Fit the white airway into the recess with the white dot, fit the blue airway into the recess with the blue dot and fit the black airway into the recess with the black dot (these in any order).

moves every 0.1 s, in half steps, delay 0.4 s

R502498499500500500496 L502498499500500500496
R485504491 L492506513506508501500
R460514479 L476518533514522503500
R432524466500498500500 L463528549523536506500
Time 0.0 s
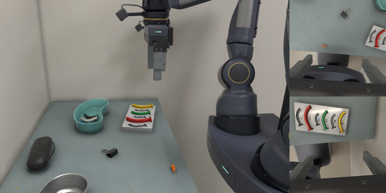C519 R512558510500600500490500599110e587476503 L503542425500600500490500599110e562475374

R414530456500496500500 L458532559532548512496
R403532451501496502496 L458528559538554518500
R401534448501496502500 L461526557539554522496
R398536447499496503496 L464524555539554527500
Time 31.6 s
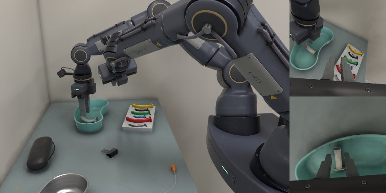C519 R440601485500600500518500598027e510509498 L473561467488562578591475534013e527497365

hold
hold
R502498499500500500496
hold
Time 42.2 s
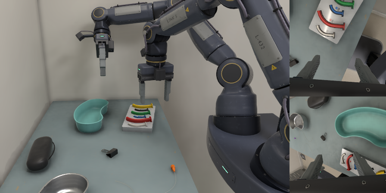C519 R458559493508579439488562578074e530502523 L508574460500600500594500533092e552483402

hold
hold
R502498499
hold
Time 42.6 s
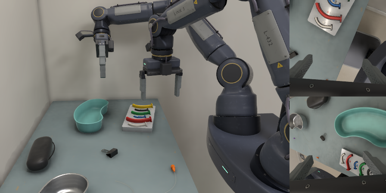C519 R457559493508579440487561578110e530502522 L510571458500600500594500533110e554482400

hold
hold
hold
hold
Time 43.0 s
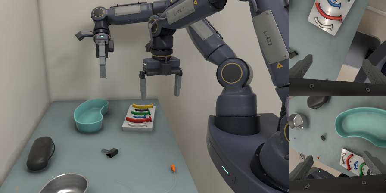C519 R457559493509579439488561578110e530502522 L510571458501600500594500533110e554482400

hold
hold
hold
hold
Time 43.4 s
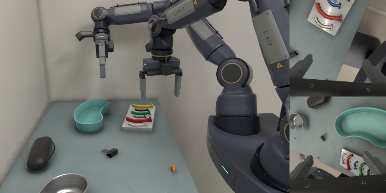C519 R457559493509579439488561578110e530502522 L510571458501600500594500533110e553482400

done
